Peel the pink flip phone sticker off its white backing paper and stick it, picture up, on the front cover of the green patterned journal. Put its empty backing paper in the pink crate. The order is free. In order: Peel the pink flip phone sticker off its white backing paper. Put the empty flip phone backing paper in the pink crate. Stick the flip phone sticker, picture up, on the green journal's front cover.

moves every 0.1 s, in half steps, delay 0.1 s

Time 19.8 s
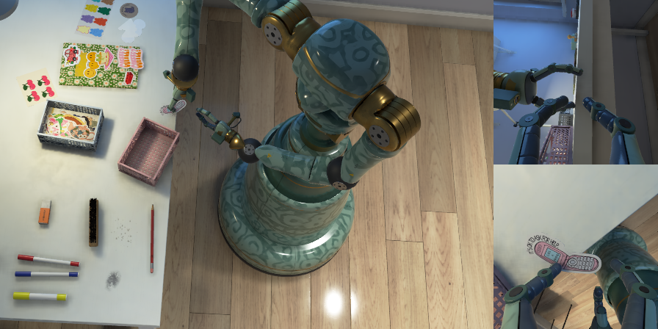C566 R500916469492599491567511573047t500481595i500539597e512844528 L514918465421500561499600500014t500512597i500488597e606903419

R503506500506500495500
hold
R503508502502500497500
Rt500499501
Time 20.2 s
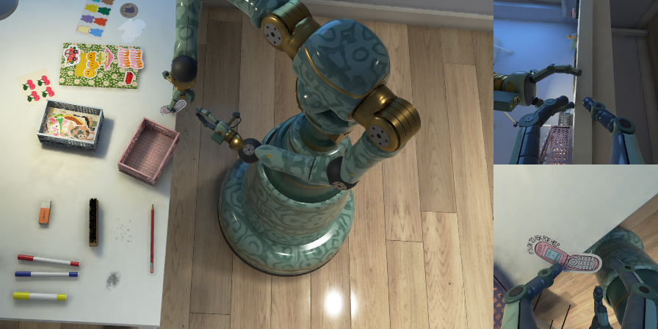C566 R500916469494600493567509573047t500482595i500539597e512845528 L514918465421500561500600500014t500512597i500488597e606903419

hold
Ri500494500
Ri500486501
hold
Rt500499501i500487501
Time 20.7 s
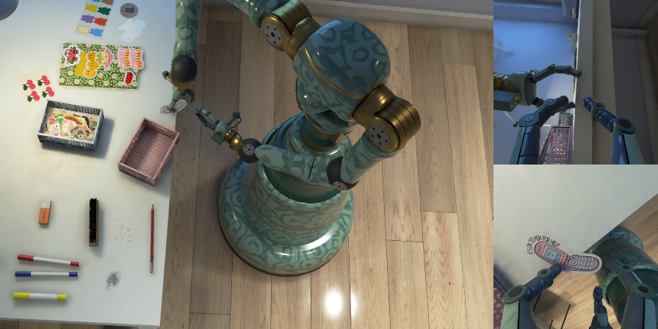C566 R500916469494600493567509574039t500481594i500532597e512845528 L514918465421500561499600500014t500512597i500488597e606903419

Ri500488500
Ri500486499
Rt500500501i500488499
Ri500490499
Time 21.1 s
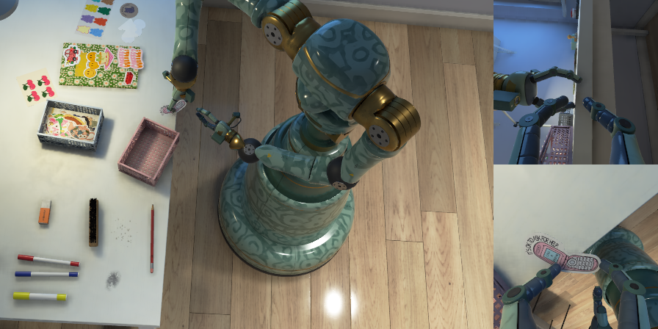C566 R500916470494600493567509573035t500480594i500527598e512845528 L514918465421500561499600500014t500512597i500488597e606903419

Ri500491498
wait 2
R503506500505500496500t500500501
R503506500508500493500
R500506500508500493500i500490499
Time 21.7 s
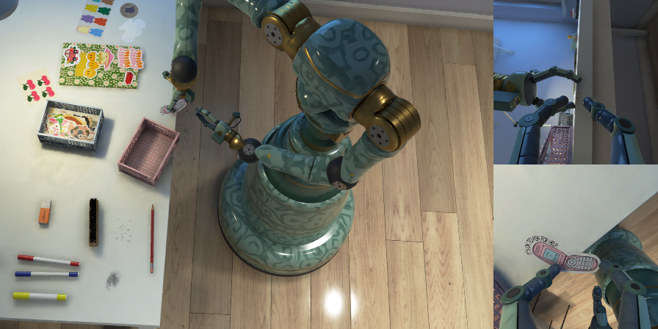C566 R500916469496600495567506574036t500480594i500527598e511846528 L514918465421500561500600500014t500512597i500488597e606903419

R502506501508500493500
R503506500508500493500
R503506500509500492500t500500501
R502508501509500492500
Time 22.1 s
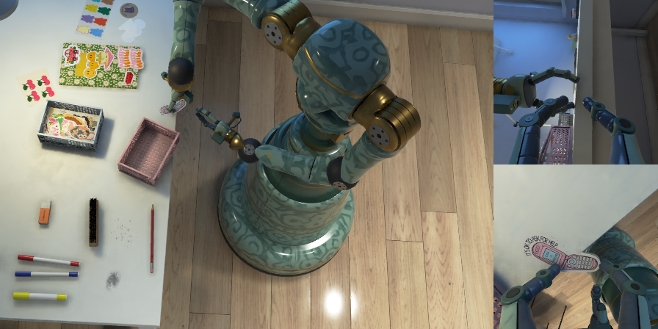C566 R500916469499600499568501574036t500480594i500527598e511848527 L514918465421500561500600500014t500512597i500488597e606903419

R502508501508500493500t500499501i500491499
R502508501508500493500t500499501
R503508500508500493500i500492499
R502508501510500490500
